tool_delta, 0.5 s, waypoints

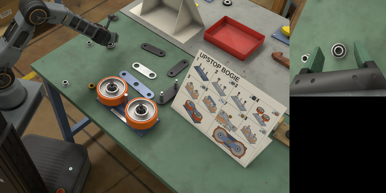R -185 1152 1333, 15 69 70, 97 2 -23, 69. Base. Camera 1229, 0 78 63, 100 0 0

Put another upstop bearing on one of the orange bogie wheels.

R481498542500500500500 B500500500
